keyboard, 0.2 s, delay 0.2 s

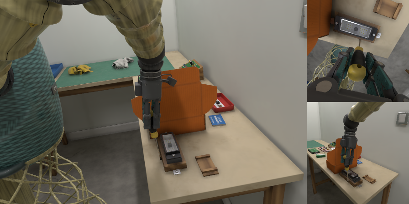R -54 380 678, -12 99 -1, 12 0 -99, 32. Camera 549, -5 42 91, 99 12 0

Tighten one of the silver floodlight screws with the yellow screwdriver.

> d2 w1 l1 x3
